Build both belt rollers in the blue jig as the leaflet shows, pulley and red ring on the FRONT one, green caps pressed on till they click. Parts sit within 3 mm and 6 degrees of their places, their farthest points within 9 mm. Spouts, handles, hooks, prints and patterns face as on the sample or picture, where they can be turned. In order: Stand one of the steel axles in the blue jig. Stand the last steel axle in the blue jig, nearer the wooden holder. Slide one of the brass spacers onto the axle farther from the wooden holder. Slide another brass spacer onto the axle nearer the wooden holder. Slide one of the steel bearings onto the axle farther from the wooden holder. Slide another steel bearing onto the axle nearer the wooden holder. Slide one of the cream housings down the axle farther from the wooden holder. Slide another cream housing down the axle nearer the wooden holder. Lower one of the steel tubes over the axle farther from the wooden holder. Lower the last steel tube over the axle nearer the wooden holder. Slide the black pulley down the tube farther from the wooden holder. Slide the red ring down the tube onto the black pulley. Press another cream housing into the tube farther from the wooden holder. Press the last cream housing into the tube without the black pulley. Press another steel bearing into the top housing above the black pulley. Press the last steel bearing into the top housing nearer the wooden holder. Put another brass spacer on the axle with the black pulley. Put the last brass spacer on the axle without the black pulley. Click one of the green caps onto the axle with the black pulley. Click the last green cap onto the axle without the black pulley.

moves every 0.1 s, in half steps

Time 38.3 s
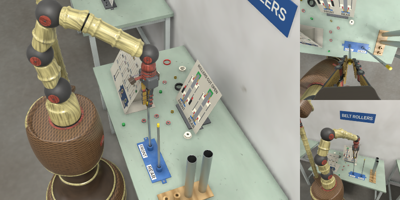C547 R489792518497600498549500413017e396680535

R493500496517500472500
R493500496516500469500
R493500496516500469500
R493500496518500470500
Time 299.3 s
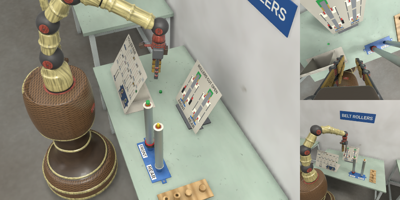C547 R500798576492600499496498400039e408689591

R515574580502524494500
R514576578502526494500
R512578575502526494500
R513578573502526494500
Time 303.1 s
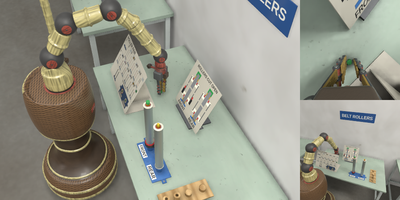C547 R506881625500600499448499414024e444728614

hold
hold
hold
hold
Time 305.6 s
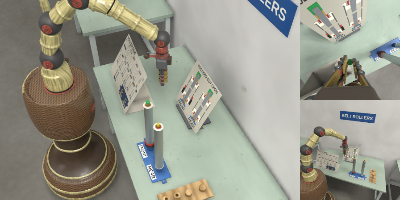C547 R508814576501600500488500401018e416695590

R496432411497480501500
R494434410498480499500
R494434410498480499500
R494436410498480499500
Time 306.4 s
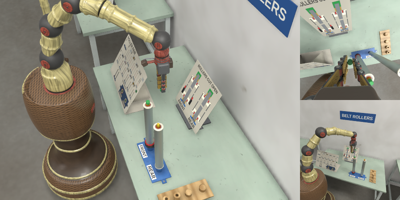C547 R507788537500600501518500402018e412692577

R494448404498482499500
R494450404498484499500
R495454402498488499500
R495458402498490499500
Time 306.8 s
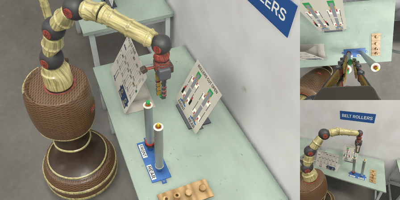C547 R506777516501600500530500405018e415695568

R494468400
R494480398
R493502408
R495520423
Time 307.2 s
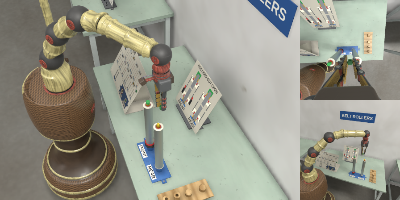C547 R505774494501600501532500405018e419702556

R496526451
R499520477
R497510495
hold
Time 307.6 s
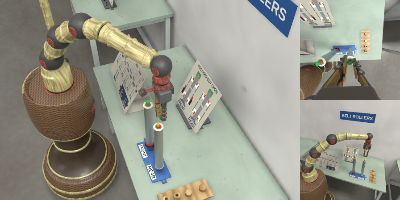C547 R505779487501600500532500405018e421706552

hold
hold
hold
hold
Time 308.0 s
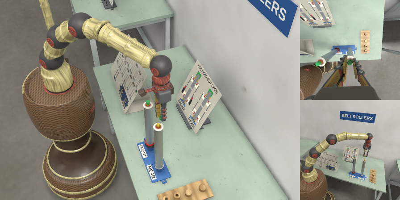C547 R505779487501600500532499405018e421706552

R498496506
R498496508
R498496508
hold
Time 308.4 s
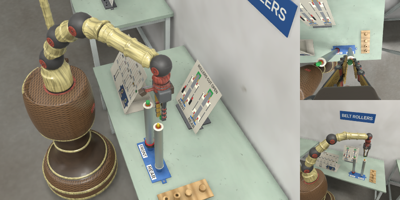C547 R505779487501600500532499405018e421705552

hold
hold
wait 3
R492506500
R485516495
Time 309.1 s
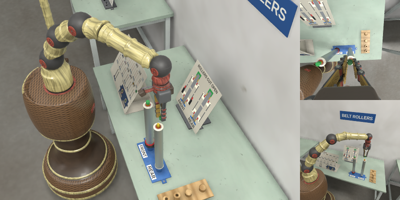C547 R504780487501600500532499405018e421705552

R479524493
R479524493
R486522498
R494516500
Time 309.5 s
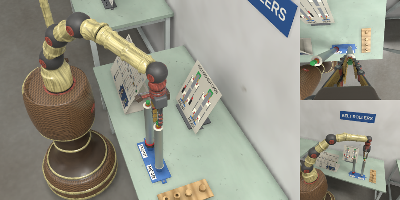C547 R501786485501600500532500405018e419705551

R497518503
R496522505
R496522505
R496528505
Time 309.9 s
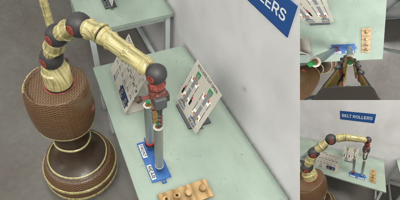C547 R501788486501600499532499405018e419705552

R497530503
R497532501
hold
R497532503
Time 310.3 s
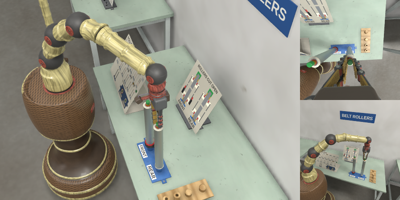C547 R501788485502600498532498405018e419705551

R496530505
hold
hold
R496520505
R496512505
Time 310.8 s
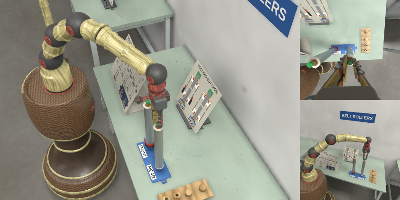C547 R501788485501600499532498405017e419705551

R497504503
R495496503
R494494505
R494492505
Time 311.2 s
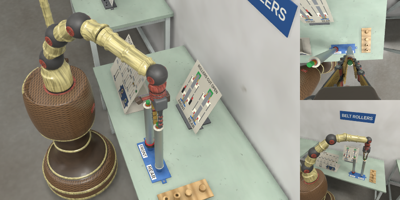C547 R501788485501600499532499405017e419705552

hold
hold
R497494503
R497496503502498501512
R497498503
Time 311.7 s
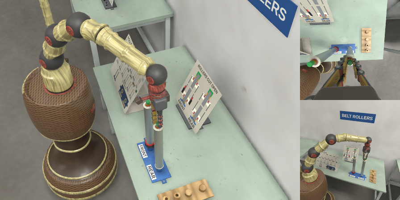C547 R501788485501600500533499406017e419705552

hold
hold
hold
hold
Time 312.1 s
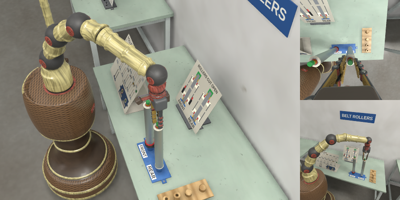C547 R501789485501600500533500406029e419705551

hold
hold
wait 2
R497484503
R495468503498500499540
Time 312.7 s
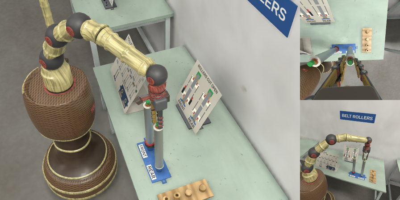C547 R501788485501600500533500406030e419705551

R488442498498500499540
R478422495500500500540
R471414493500500500540
R469422492500500500540
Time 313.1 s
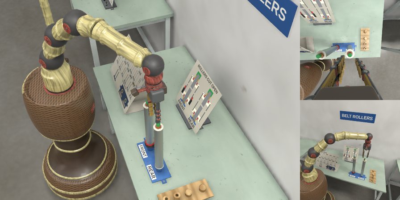C547 R497774484501600500533499406041e416701552

R476442495500500500540
R485464500
R493486502
R497492501
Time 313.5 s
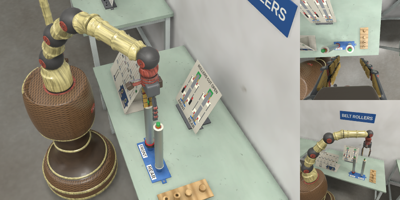C547 R494766483501600500533499406076e414700552

hold
hold
hold
hold
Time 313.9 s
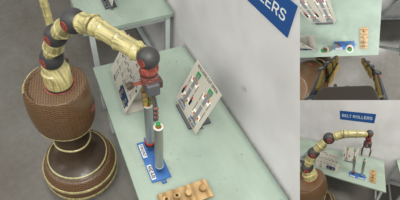C547 R494765483501600500533499406081e414700552

hold
hold
hold
hold
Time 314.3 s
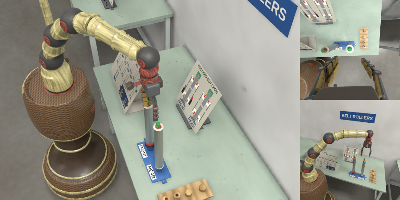C547 R494765483501600500533499406081e414700552

done
